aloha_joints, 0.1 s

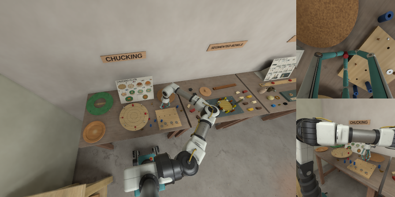R joints 87 54 -93 87 -94 82 29, 564 -273 9, 0 0 -100, -100 -9 0, 15, tips 0 -14 198, 12 7 199, -12 7 199. Torso joints 329. Base. Head -10 58. Camera 91 -21 1005, 52 -9 -85, -17 -98 0
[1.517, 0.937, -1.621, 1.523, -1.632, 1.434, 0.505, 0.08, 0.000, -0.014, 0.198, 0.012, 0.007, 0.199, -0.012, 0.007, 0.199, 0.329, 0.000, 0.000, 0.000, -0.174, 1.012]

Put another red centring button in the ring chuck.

[1.550, 0.943, -1.606, 1.554, -1.617, 1.477, 0.527, 0.00, 0.000, 0.001, 0.193, -0.006, -0.004, 0.191, 0.006, -0.004, 0.191, 0.329, 0.000, 0.000, 0.000, -0.173, 1.012]
